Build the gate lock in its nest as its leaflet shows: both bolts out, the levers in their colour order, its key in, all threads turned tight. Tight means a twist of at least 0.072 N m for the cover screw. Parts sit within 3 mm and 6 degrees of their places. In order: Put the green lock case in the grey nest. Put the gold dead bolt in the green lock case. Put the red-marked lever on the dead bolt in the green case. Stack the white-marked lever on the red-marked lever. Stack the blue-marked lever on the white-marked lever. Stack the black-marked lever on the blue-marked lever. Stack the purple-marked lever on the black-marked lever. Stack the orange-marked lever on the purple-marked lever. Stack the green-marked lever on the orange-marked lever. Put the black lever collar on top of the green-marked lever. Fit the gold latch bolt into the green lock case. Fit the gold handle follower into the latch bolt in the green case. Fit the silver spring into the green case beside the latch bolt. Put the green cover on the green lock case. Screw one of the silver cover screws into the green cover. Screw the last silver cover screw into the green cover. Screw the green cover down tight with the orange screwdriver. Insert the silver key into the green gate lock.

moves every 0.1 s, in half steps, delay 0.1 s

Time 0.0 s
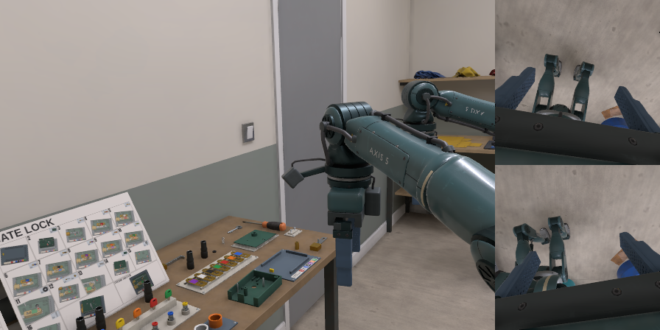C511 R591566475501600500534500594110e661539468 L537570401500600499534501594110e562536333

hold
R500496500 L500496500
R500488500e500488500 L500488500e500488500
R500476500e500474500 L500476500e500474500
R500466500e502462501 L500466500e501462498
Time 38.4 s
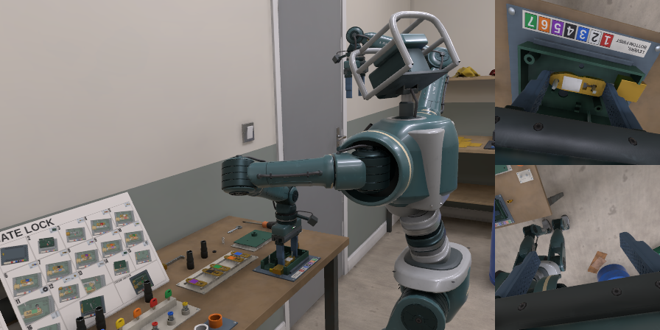C511 R601521651501600500558500581110e666494626 L527642563500600500442500419073e493556502

hold
hold
L500484500
L500456500
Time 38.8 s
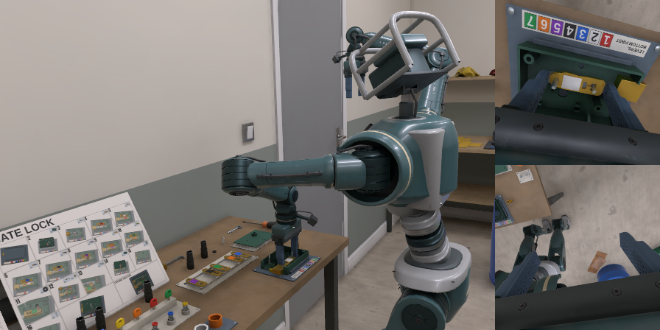C511 R601521651501600500558500581110e666494625 L527641563500600500442500419077e493555502

L486446506500482500500
L462458519500454500500
L437478532500426500504e500486500
L420492540500408500500
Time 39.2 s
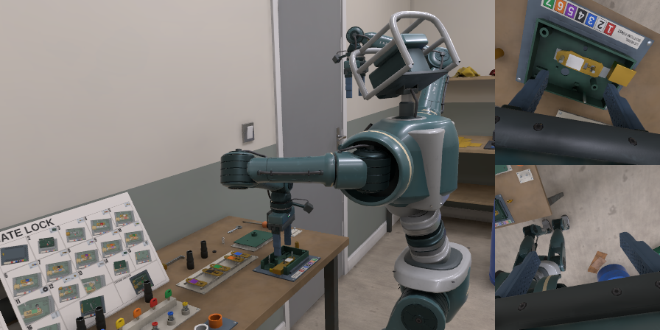C511 R601521651501600500558500581110e666494626 L519632566500600500469500405077e493551500

L413498545500398500500
L414500543501396498500
L414500543501398498500e504508524
L414502541500398500500e506502533
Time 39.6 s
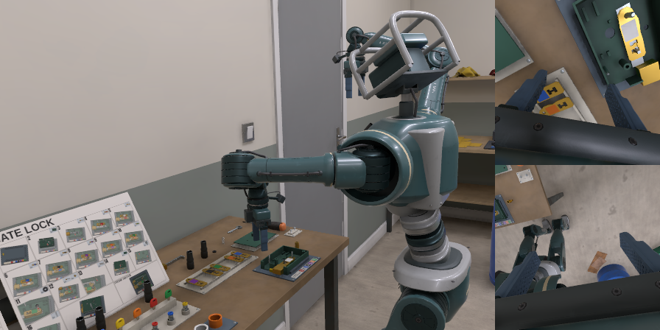C511 R601521651501600500558500581110e666494626 L501632576501600500542500409081e494553504

L425510538499410502500
L445528528499436502500
L467532516502462501500
L486518506502484501500
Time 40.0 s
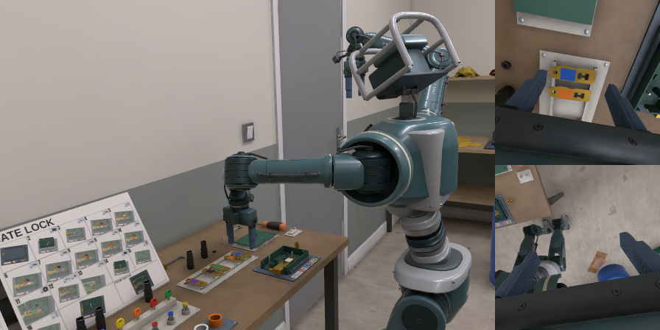C511 R601521651501600500558500581110e666494625 L489636582500600500581500441081e495556511

hold
hold
hold
L498520499
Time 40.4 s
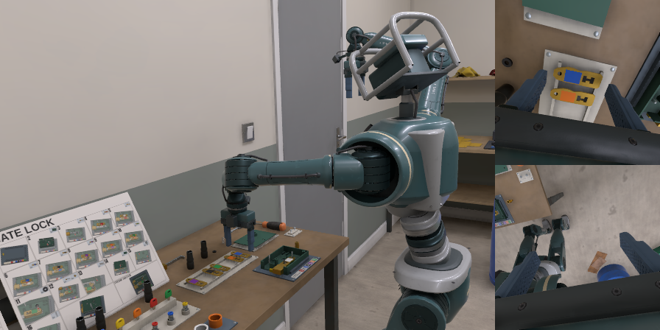C511 R601521651501600500558500581110e666494625 L488637582500600500582500443081e495556511

L501536498500502500500
L502534499
L500518500
hold
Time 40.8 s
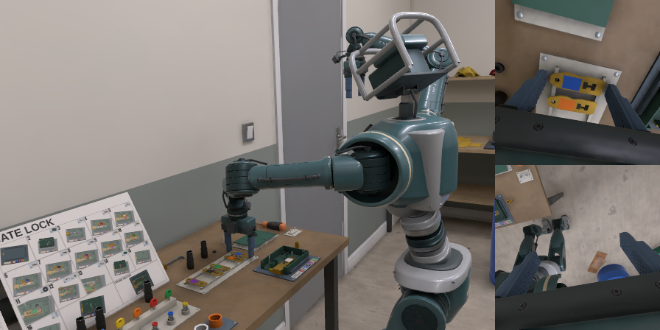C511 R601521651501600500558500581110e666494625 L488643582500600500581500442081e495560512

hold
hold
L500500500500500500488
hold
hold
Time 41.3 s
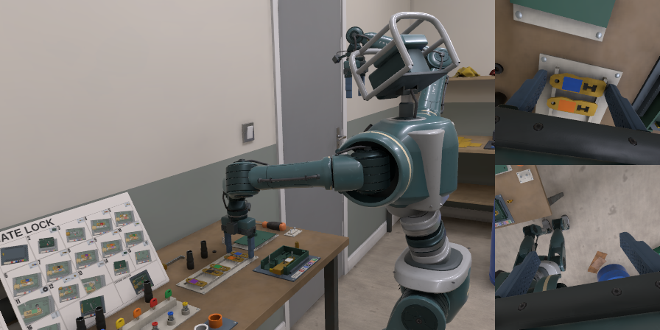C511 R601521651501600500558500581110e666494625 L488643582500600500581500442075e495560512

hold
L498490499
L500474500
L509456496500510500500
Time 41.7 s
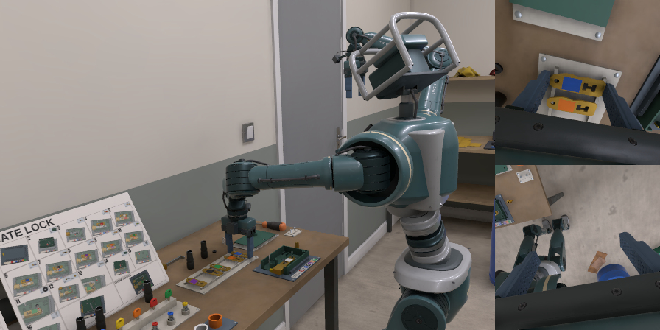C511 R601521651501600500558500581110e666494625 L488641582500600500581500442073e495559511

L526448488500526500500
L546454477500552500500e491466473
L568476465499582502500e494470467
L584494459498600501500e495482472
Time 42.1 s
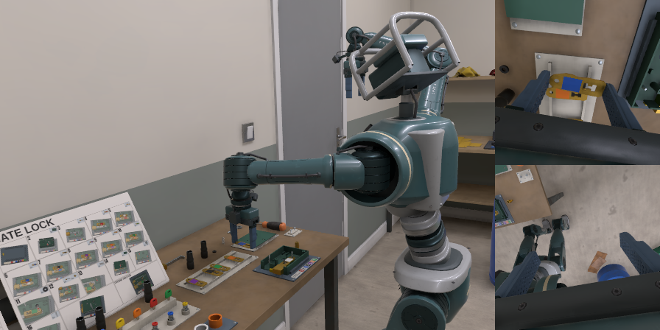C511 R601521651501600500558500581110e666494625 L495632578500600501563501422073e494552505

L591500455498608499500e497490474
L591498457498606499500
L591502455498606499500
L584508459500598500500
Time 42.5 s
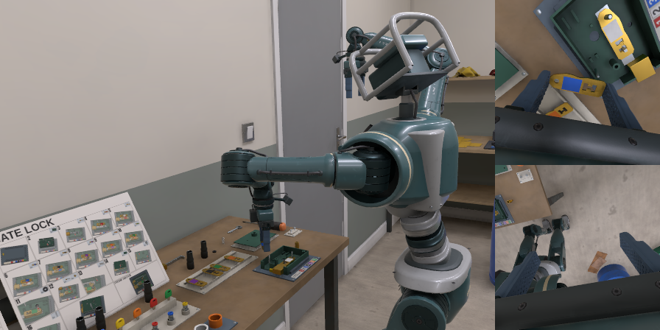C511 R601521651501600500558500581110e666494625 L514632569499600500490500401073e493551501

L569522467500580500500e499502502
L545524479498552499500
L519514491498524499500
L505504497501506498500
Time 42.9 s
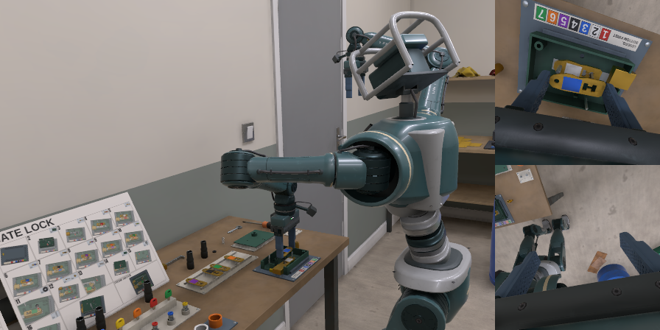C511 R601521651501600500558500581110e666494625 L527635563499600500442499418073e493551502

hold
hold
L499504502
L498508501498498499500
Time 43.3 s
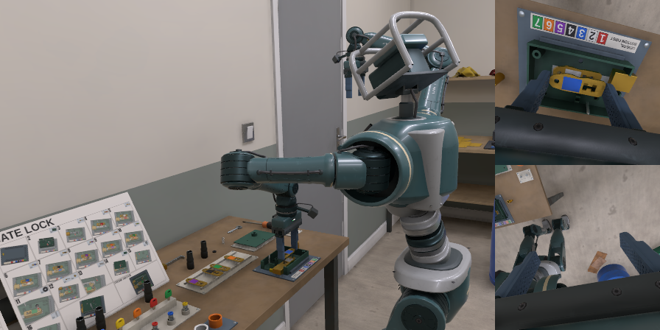C511 R601521651501600500558500581110e666494625 L527636563500600500442500419073e493552501

L498510499
L500510500
L502508501
L500504500
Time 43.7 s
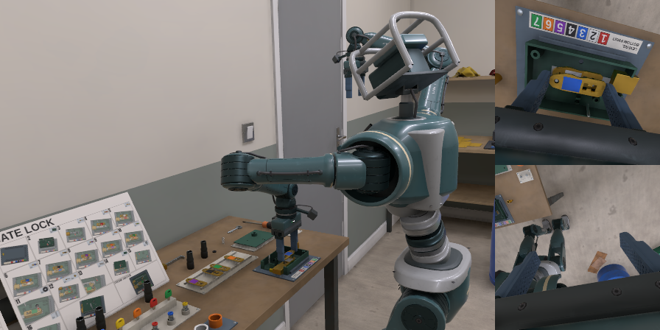C511 R601521651501600500558500581110e666494625 L527638563500600500442500418073e493553502

hold
hold
L500510500
L500520500
L500518500
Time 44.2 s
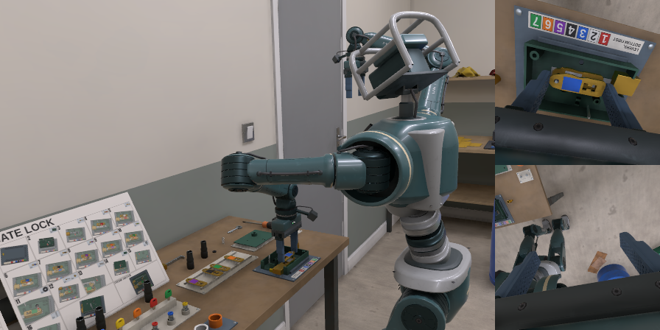C511 R601521651501600500558500581110e666494625 L527639563500600500442500418073e493554502

L500510500
L500504500
L500502500
hold
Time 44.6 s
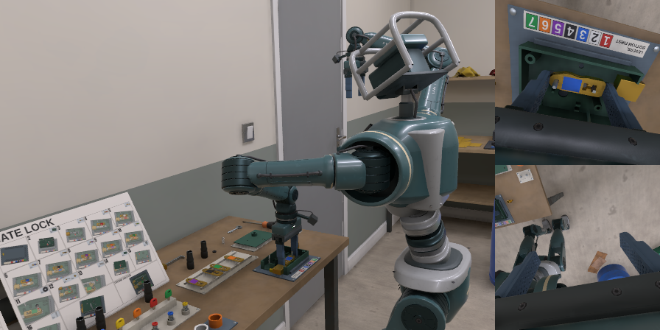C511 R601521651501600500558500581110e666494625 L527641563500600500442500418073e493555503

hold
L500500500500500500510
L500500500500500500504
hold
hold
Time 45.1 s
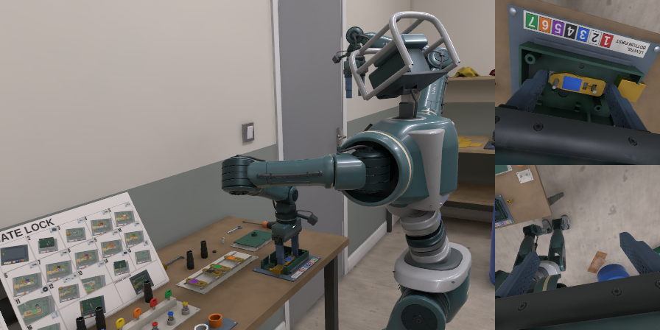C511 R601521651501600500558500581110e666494625 L527641563500600500442500418077e493555503

L500486500
L500460500
L490438499500496500500
L474432495500486500500
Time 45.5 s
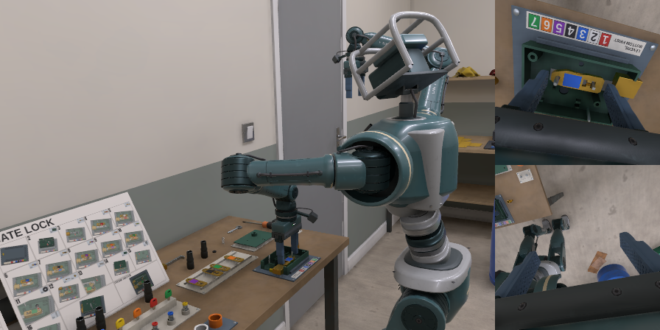C511 R601521651501600500558500581110e666494625 L527636563500600500442500418077e493551501

L449442490501464498504
L419468484501438498500e500480448
L400488481500420500500
L394498479500416500500
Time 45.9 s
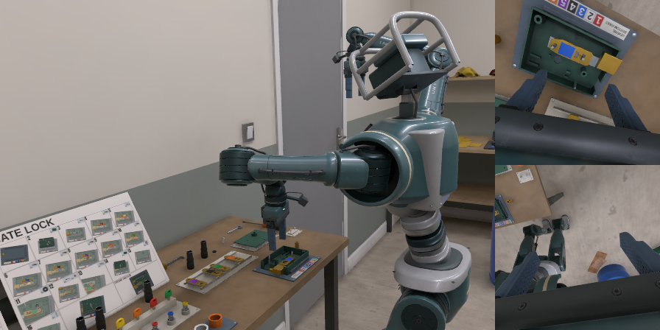C511 R601521651501600500558500581110e666494625 L514626560501600500472501404081e493547490

L394500479500418500500
L392500479499418502500
L392500479498420501500e502498486
L391500480500420500500
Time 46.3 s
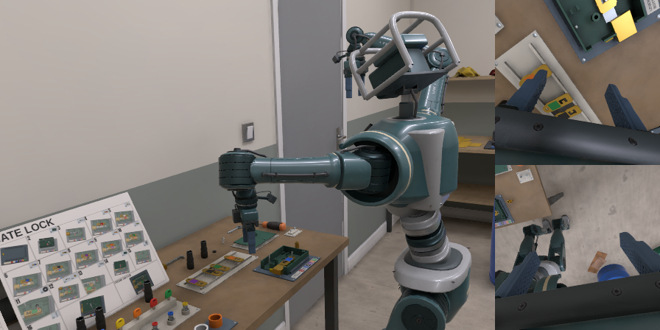C511 R601521651501600500558500581110e666494625 L491626556500600500532500405081e493548483

L397506482500422500500
L405518482500424500500
L427536486499442502500
L460556493499472502500
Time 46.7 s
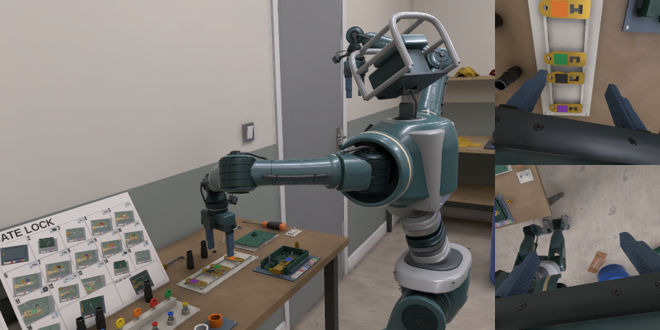C511 R601521651500600500558500581110e666494625 L470628552500600500578500438081e493551484

L488554497e497518512
L498530499
hold
hold
